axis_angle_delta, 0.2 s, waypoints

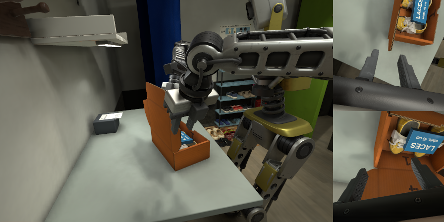R 458 -76 145, 37 29 -88, -63 77 -2, 79. L 496 226 210, 8 -45 -89, -98 -17 0, 36. Base. Camera 617 600 412, -20 -91 -36, -97 24 -7

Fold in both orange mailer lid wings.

right position: 1.4 -4.5 1.7; rotation: -0.17 0.26 0.95 14.5; gripper: 6.8
left position: 0.0 0.0 0.0
base: 0.0 0.0 0.0
